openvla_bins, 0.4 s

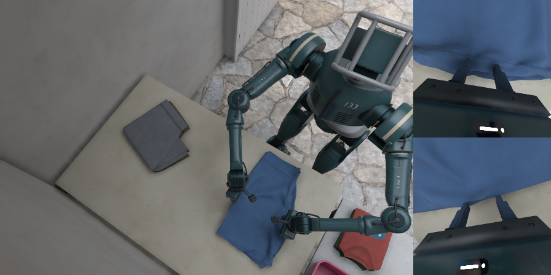R 138 249 1438, 11 46 88, -55 76 -33, 60. L 325 375 1417, -17 25 95, 42 -86 30, 52. Base. Camera 1498, -4 -38 -92

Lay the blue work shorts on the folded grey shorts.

132 136 139 129 128 128 138 143 137 126 142 110 126 120 128 128 128
